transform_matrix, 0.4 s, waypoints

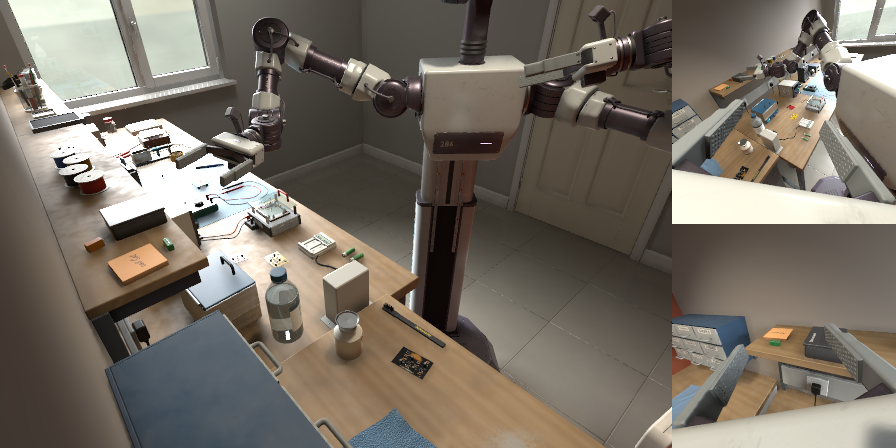R 485 -596 443, 94 -35 0, -35 -92 17, 104. L 321 59 573, -13 -96 -25, -89 22 -39, 104. Camera 1197 -234 775, -84 -11 -54, -10 99 -5
right matrix: 0.060 -0.348 0.935 0.485 0.159 -0.922 -0.353 -0.596 0.985 0.170 0.000 0.443; gripper: 0.104
left matrix: -0.433 -0.892 -0.127 0.321 -0.171 0.220 -0.961 0.059 0.885 -0.394 -0.247 0.573; gripper: 0.104

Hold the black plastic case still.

right matrix: 0.032 -0.715 0.698 0.480 -0.032 -0.699 -0.715 -0.650 0.999 0.000 -0.045 0.396
left matrix: -0.434 -0.892 -0.127 0.321 -0.170 0.220 -0.961 0.059 0.885 -0.396 -0.247 0.573
